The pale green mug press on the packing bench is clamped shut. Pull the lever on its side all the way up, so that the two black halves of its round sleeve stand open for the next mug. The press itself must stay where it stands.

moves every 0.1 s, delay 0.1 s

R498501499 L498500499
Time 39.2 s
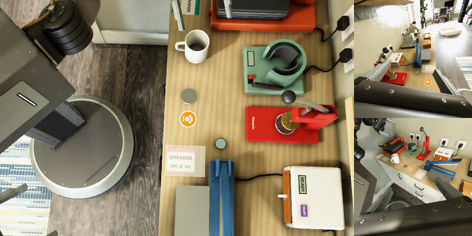C577 R432680244568555549563490423110e347671166 L520683351520533408408540494110e457698438

Le494492503
R499501499 Le485481506
Le480472508
L498500500e478466508
Le479464507
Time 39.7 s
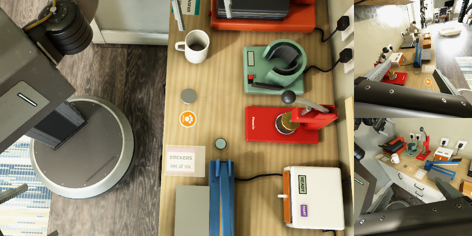C577 R432680244568555549563490423110e348671166 L520683351520533408408540494110e453692440

Le481464504
Le484465502
Le486463500
Le488462498
Le490460496
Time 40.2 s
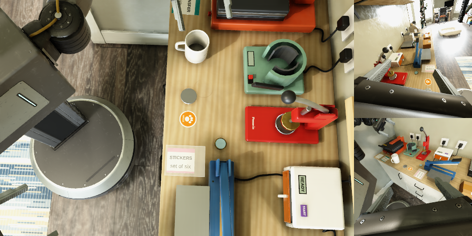C577 R432680244568555549563490423110e348671166 L520683351520533408408540494110e443675442

Le494463494
Le496462492
Le500463490
Le502462488
L499501499500500500460e506468488
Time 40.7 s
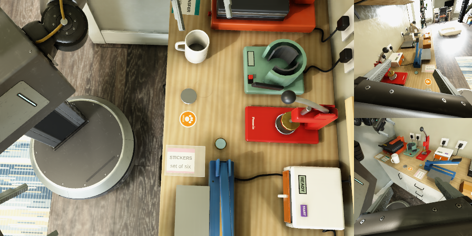C577 R432680244568555549563490423110e348671166 L519683351520533408408540494110e439655438

L503503498501499499460
L510508496503499498460
L524518493508497495500
L537529490514496493460
L545539487518493491460
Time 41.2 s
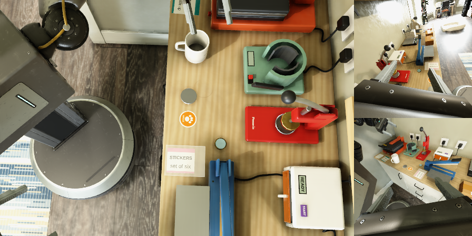C577 R431680243568555549563490423110e348671166 L525687349524538411410544495074e444645434

L547546486519490489460
L543551485520487487460
L538554486520485486460
L530556487520483486467
R498500502 L524558488519482485500
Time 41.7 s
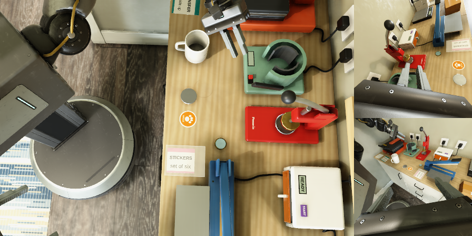C577 R432680243568555549563490423110e349670166 L546710341547557432421561496011e466641426

L516558490519481484500
L509557492519480484500
L502554494518479483500
L497549494517479483500
L493539494514482484500e551576467
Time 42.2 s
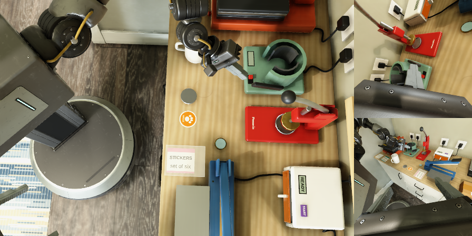C577 R432680243568555549563490423110e351669166 L553734337575557466438578496000e493658417

L493530496511485487500e534569473
L493529503510486490500e519570481
L494528505509486490500e511577481
L495525505509488490500e505574480
L499516501506492492500
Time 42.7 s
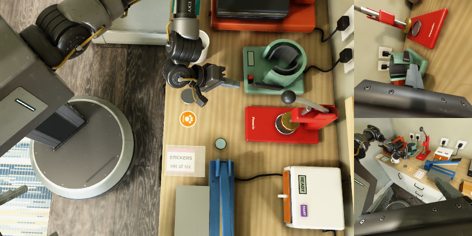C577 R432680243568555549563490423110e351669166 L550751336591542500458591499000e508691406

L500510500504495496500
hold
hold
hold
hold
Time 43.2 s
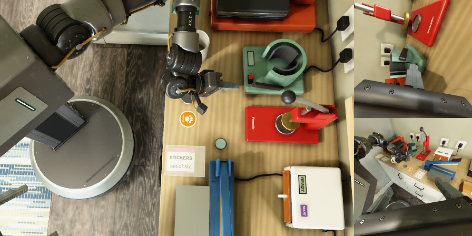C577 R432680243568555549563490423110e351669166 L551754336592537507462593501000e508704402

hold
hold
hold
hold
hold
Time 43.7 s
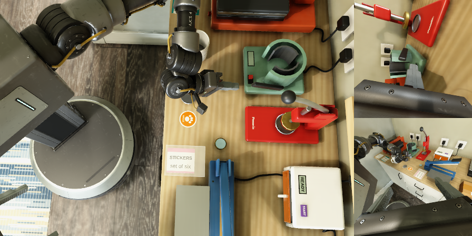C577 R432680243568555549563490423110e351669166 L551754336592537507462593501000e508704402

L504503500
L511505499
L521509499
L526512501
L528515502
L525515502499500500500
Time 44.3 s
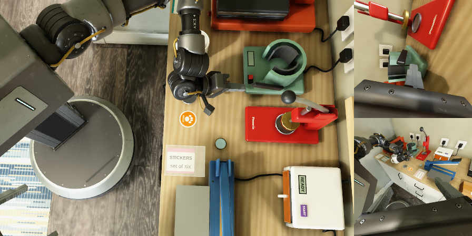C577 R432680243568555549563490423110e351669166 L558757335593537507463593501000e510706399

L518514502
L511511501500499500500
L505511501e512500475
L501510501e510497480
L499510502e508498484
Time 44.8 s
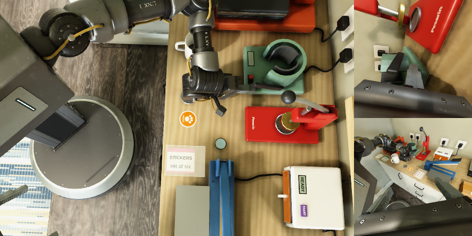C577 R432680243568555549563490423110e351669166 L566763336593537507463593500000e516707387

Le504502491
hold
hold
hold
L501507501501500503531
L502504501501500503540
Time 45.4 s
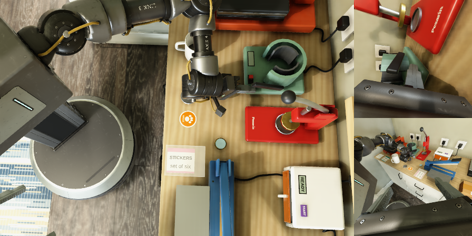C577 R431680243568554549563490423110e351669166 L566763336593535507465594500000e517706385

L503500501501500502540e502495499
L504498501501500502540e502493500
L503501501501500503540e502494499
L503502502501500504540e502495498
L503503502501500505540e501494499
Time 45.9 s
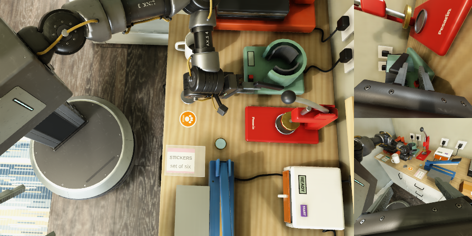C577 R430680243568554549563490423110e351669166 L567759336594534507466594500031e518703386

L504502502501500506540
L504502502501499506540e502493500
L505502502501499506540e503492499
L506503501501500507540e502486499
L507503501501500509540e503486499
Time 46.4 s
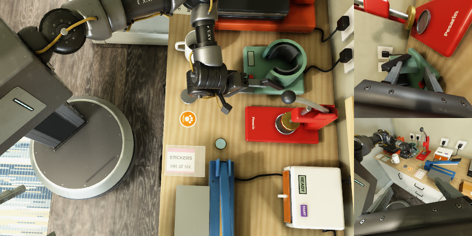C577 R431679243568554549563490423110e351669166 L569756336592539507461592500058e517699388

L508505502501500510540e501486500
L508506502501500511540e500491502
L508509501501500512535e500493501
L508511501501500513500
L507514502501500513500
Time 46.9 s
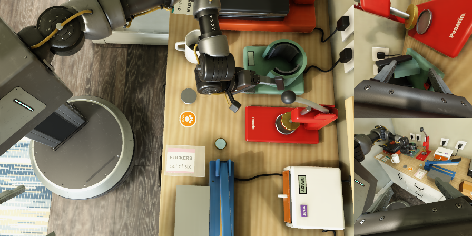C577 R431679243568554549563490423110e351669166 L572754336585552507448586500086e517692391

L506516502501500513500
L505518502501500513500
L503520502501500513500
L502521502501500512500
L501522501501500512500
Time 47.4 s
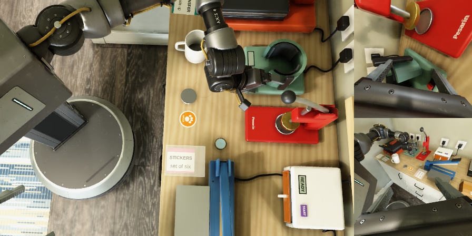C577 R430679243568554549563490423110e351669166 L575753336578562507438579500103e517690391

L501522501
hold
L501522502
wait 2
L500518502501500504500
L498514502501500498500
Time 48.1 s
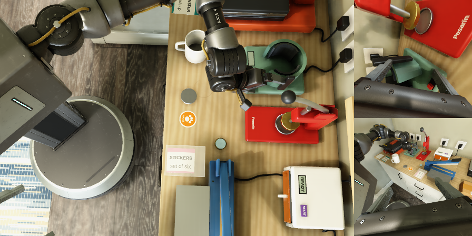C577 R430679243568554549563490423110e351669166 L575753336578563507437578500104e517690391

L497507502500500494500
L496500501500501492500
L492494501499503494500
L485485501498505497500
L476472502496507500500
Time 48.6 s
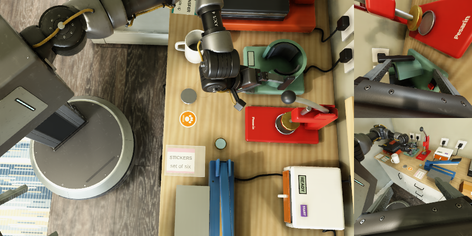C577 R432680243568555549563490423110e351669166 L573751336584553505446584501110e517690391

L468462503495508500500
L464460506494509500500
L466463510494509500500
L472469512495508500500
L477475512496507500500
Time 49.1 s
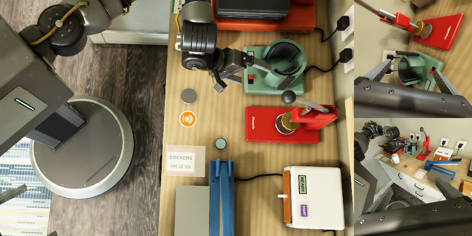C577 R432679243568555549563490423110e351669166 L559734339584553490446584500110e509683405

L484483509497505500500
L490490505
L495496501
hold
hold
